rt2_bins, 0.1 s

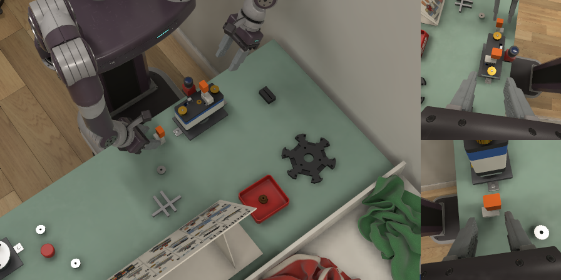R 334 -113 53, -2 55 -83, 100 4 0, 46. L 347 154 230, 3 -54 -84, -100 -2 -2, 46. Base. Camera 1168 -433 1833, -37 23 -90, 58 81 -3

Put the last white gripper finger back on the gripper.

0 128 132 123 128 128 129 130 128 128 128 128 128 128 130 128 128 128
